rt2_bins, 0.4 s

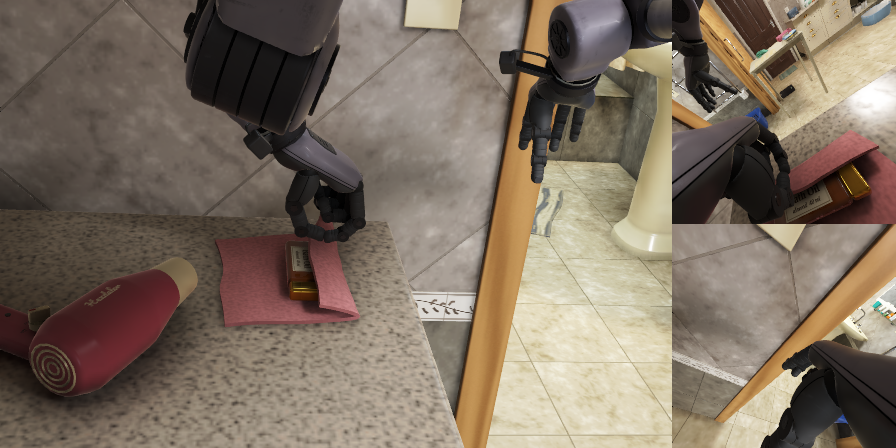R 620 57 106, 0 0 -100, 100 0 0, 96, tips 15 -12 123, 26 105 124, 5 106 125, -16 106 122, -40 102 103. L 422 306 42, 0 0 -100, -33 94 0, 0, tips 16 -40 108, 21 -50 109, 5 -43 73, -11 -40 65, -27 -38 58. Camera -462 206 506, 89 9 -44, 14 -99 8

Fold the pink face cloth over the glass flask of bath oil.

0 128 128 128 128 128 128 0 128 128 128 128 128 128 128 128 128 128 128 128 128 128 128 126 133 113 128 128 128 255 128 128 128 128 128 128 128 128 126 128 127 126 128 127 126
